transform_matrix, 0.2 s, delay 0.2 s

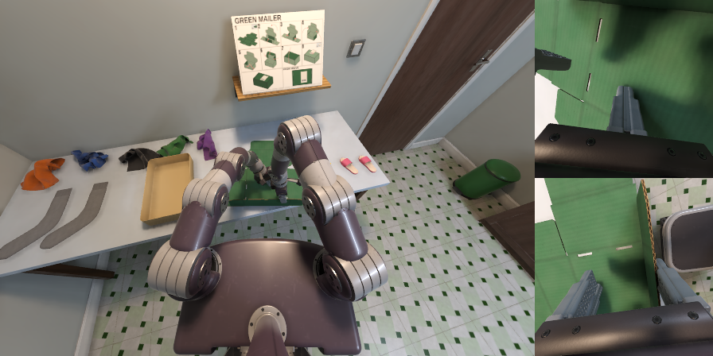R 433 -78 864, 7 -18 -98, -100 -1 -7, 81. L 511 -30 797, -16 -50 -85, -10 86 -49, 0. Base. Head 0 57. Camera 10 1 1652, 54 0 -84, 0 -100 0
right matrix: -0.002 -0.997 0.071 0.433 -0.984 -0.010 -0.175 -0.078 0.176 -0.070 -0.982 0.864; gripper: 0.081
left matrix: -0.981 -0.100 -0.164 0.511 -0.004 0.864 -0.504 -0.030 0.192 -0.494 -0.848 0.797; gripper: 0.000
base: 0.000 0.000 0.000
head: 0.001 0.996

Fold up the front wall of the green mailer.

right matrix: 0.013 -1.000 0.003 0.480 -0.999 -0.013 -0.046 -0.085 0.046 -0.003 -0.999 0.843; gripper: 0.080
left matrix: -0.980 -0.104 -0.172 0.509 -0.005 0.868 -0.496 -0.030 0.201 -0.485 -0.851 0.789
head: 0.004 0.996
